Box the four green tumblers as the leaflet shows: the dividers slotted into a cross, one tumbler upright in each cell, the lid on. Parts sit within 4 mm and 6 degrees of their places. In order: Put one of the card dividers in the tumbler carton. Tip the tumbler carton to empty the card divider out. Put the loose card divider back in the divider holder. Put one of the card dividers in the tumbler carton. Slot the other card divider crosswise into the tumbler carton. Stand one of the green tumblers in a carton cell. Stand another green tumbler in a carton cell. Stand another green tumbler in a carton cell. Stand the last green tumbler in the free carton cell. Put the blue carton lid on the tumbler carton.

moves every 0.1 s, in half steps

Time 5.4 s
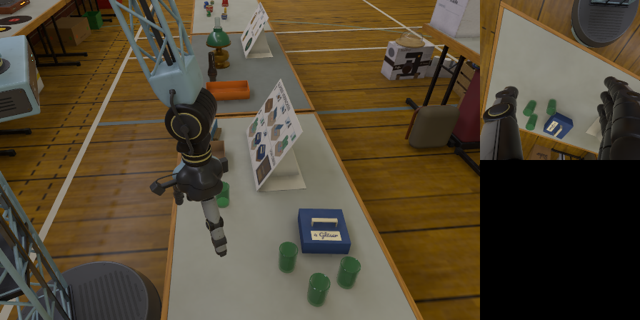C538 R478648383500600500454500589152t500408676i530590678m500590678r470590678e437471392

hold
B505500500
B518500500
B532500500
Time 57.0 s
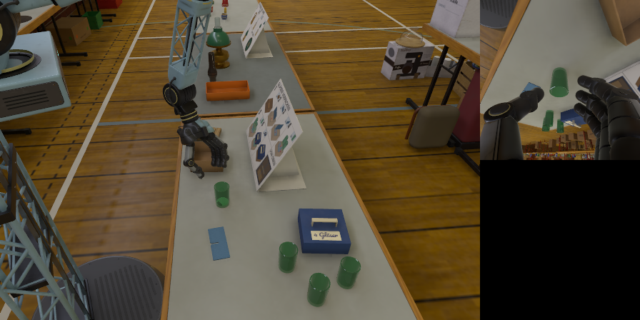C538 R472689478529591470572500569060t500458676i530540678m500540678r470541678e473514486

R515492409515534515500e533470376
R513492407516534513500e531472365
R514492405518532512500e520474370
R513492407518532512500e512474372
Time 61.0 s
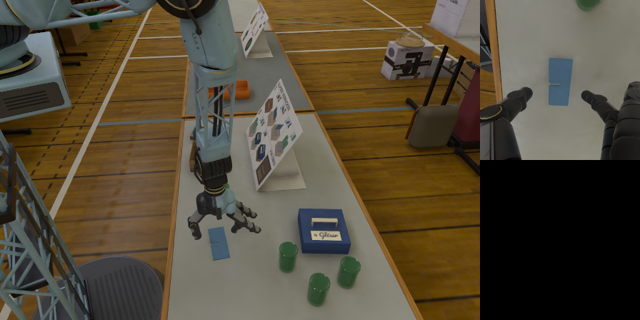C538 R481708424499600500598501521093t500435676i530622659m500552678r470620661e481525405

Rt500509500m500488490
Rt500509500m500493493
Rt500509500m500496493
Rt500509499m500496493
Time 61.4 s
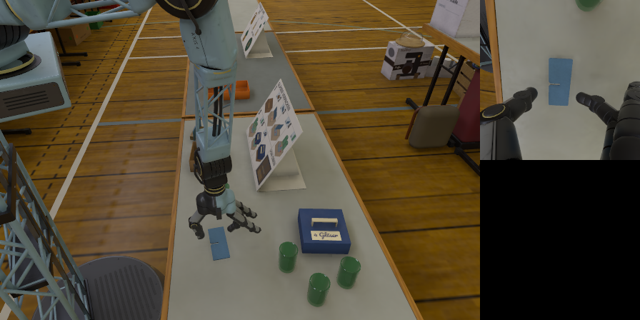C538 R481708424500600500598501521070t500446676i530622659m500539668r470620661e481524405

Rt500510494m500497494
Rt500511489
Rt500509490
Rt500505492
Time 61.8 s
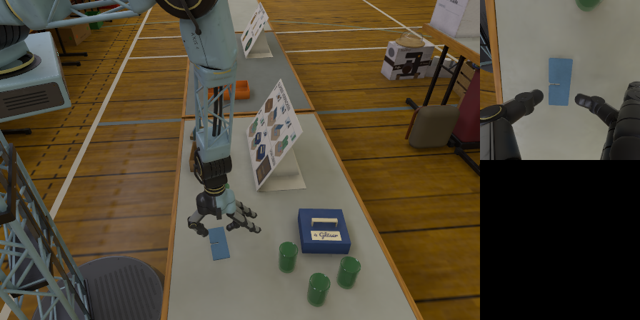C538 R481708424500600500598501521055t500458667i530622659m500536663r470620661e481524405

Rt500503494
R500508498t500502499m500497499
R501522492500500498500t500497504m500500499
R504542489t500500499m500501500
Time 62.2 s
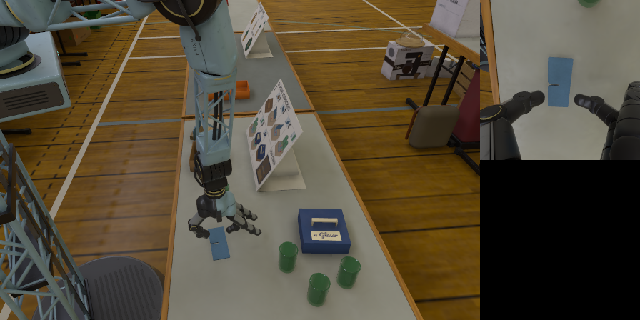C538 R481711423500600500598500521052t500460664i530622659m500535663r470620661e481527404

R505560487t500500498i500503497m500501500r500503497
R501556492
R500538498r500503497
R500520500t500500499r500506494
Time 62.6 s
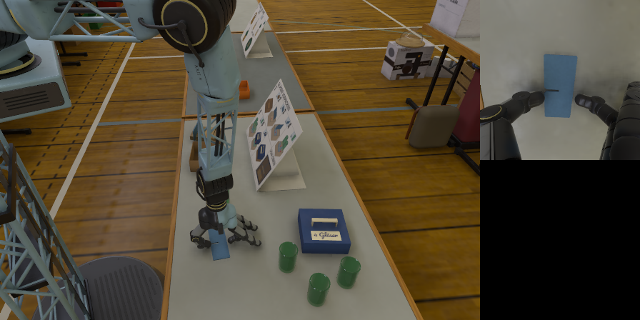C538 R482721422500600500598500521052t500461662i530622659m500536663r470618663e482538402

R500514500i500504496
R500510500500500498500
hold
Rm500500501
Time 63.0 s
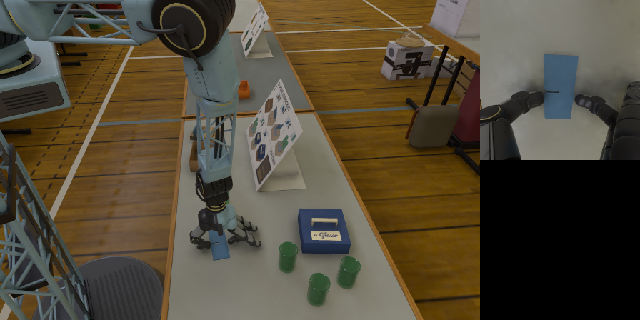C538 R482722422500600500598500520052t500461660i530622659m500536662r470619662e482539400

hold
Rt500501501i500503498m500499500
Rt500505498m500496498
Rt500506498m500495498
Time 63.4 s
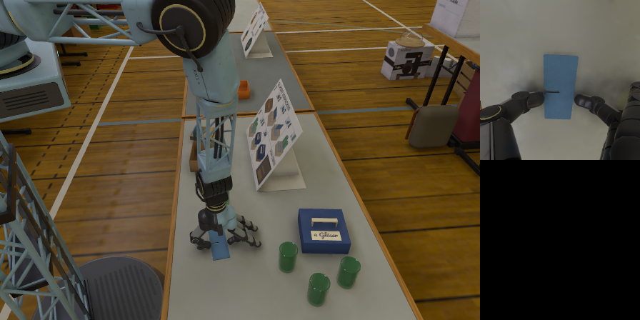C538 R482722422501600500598499520051t500461659i530623658m500535662r470619662e482539400

hold
Rm500496500
Rt500499502m500498500
Rt500500501i500496504m500495498r500503497
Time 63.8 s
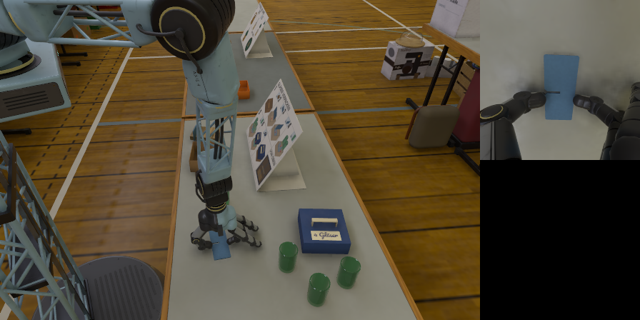C538 R482722422501600500598499520045t500464658i530624657m500533660r470619662e482540399

Rt500501501i500493506m500495498r500499501
Rt500502500i500493506m500494498r500496503
Ri500492506r500495504
Ri500492506m500495499r500495504
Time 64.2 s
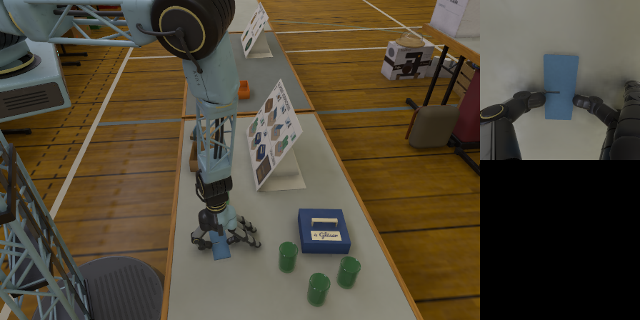C538 R482722422501600500598499521045t500464659i530617664m500532660r470616665e482540399

Ri500492506r500495503
Ri500492505r500496503
Ri500492505r500496503
R498498500i500492505r500493505
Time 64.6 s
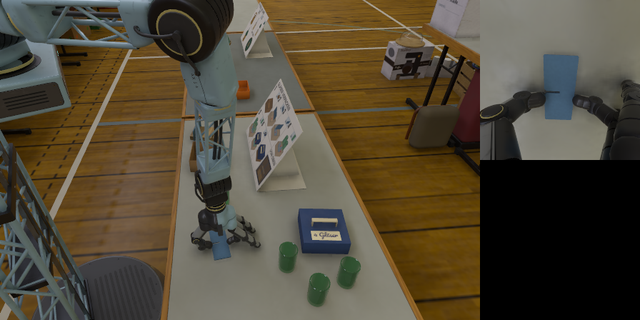C538 R482722422502600500598498520045t500463659i530613666m500531660r470614666e481540397

R498490500i500492505r500496503e503490515
R496486499t500504498i500492505e503482515
R498482502i500492505e503478515
R500480502
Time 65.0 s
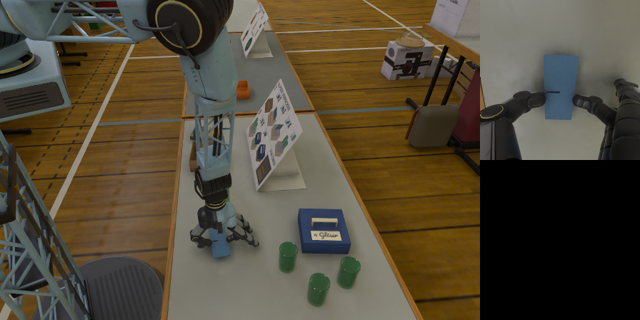C538 R482719422501600500598499520045t500464659i530604672m500532660r470611668e481537398

R500480500i500495502
R498482500
R500482500
R500488500
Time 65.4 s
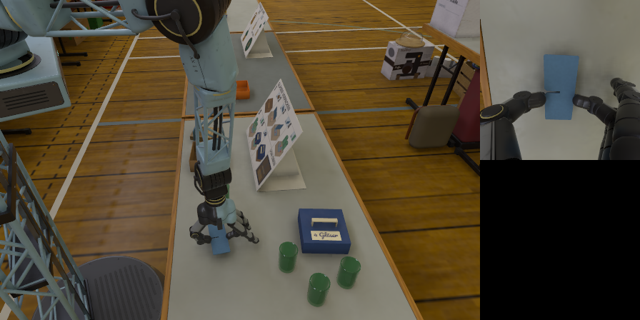C538 R482715422501600500598499521045t500464658i530599674m500532661r470611668e481533399

R500494500
hold
hold
R500486500
R500472502500504500500
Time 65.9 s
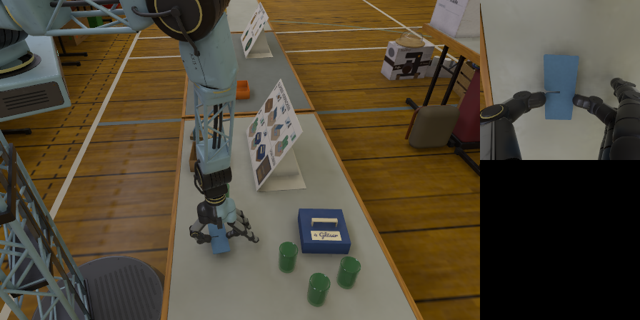C538 R482714422501600500598499520045t500464658i530600674m500532661r470611668e481531400

R500458512500524500500
R500452524500546500500
R498456544500558502500e490468490
R496462562500564502500e492482488
